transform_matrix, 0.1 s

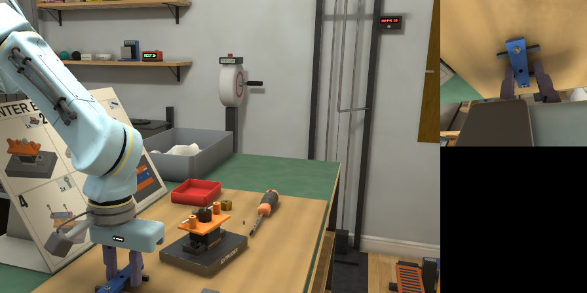R 571 -362 30, 0 0 -100, 100 -1 0, 30. Base. Camera 907 -843 361, -32 92 -23, 94 33 0
matrix: 0.011 1.000 0.002 0.571 1.000 -0.011 0.003 -0.362 0.003 0.002 -1.000 0.030; gripper: 0.030
base: 0.000 0.000 0.000

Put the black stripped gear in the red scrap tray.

matrix: 0.029 1.000 0.002 0.569 1.000 -0.029 0.003 -0.360 0.003 0.002 -1.000 0.056
